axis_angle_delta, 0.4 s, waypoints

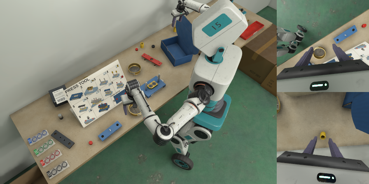R 523 -645 876, 11 -8 -99, 59 81 0, 51. L 380 379 978, 1 0 -100, 71 71 1, 86. Base. Camera 19 979 2172, 28 -51 -82, -87 -48 0

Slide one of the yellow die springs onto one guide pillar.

right position: 0.1 0.0 -0.6; rotation: -0.44 -0.83 0.35 0.2
left position: 0.0 0.0 0.0
base: 0.0 0.0 0.0
